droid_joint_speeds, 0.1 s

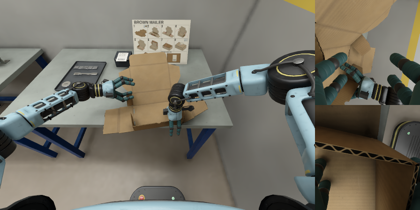R joints 99 19 -128 94 -84 54 62, 456 -77 862, 3 1 -100, -99 -14 -3, 112, tips 18 -66 131, 19 66 131, -19 66 132, -19 -66 131. L joints 56 53 -74 79 -23 44 -90, 578 137 988, 33 -91 -25, 20 -19 96, 59, tips 19 39 131, 19 -36 131, -19 -39 131, -19 39 131. Torso joints 740. Base. Head 0 52. Camera 127 1 1433, 61 0 -79, 0 -100 0

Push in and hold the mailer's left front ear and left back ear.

[0.00, 0.00, 0.00, 0.00, 0.00, 0.00, 0.00, 0.00, 0.000, 0.000, 0.000, 0.000, 0.000, 0.000, 0.000, 0.000, 0.000, 0.000, 0.000, 0.000, -0.21, 0.18, 0.11, 0.32, 0.05, -0.07, -0.30, 0.45, 0.000, 0.000, 0.000, 0.000, -0.009, -0.010, 0.000, 0.000, 0.000, 0.000, 0.000, 0.000, 0.000, 0.000, 0.000, 0.00, 0.00, 0.00]
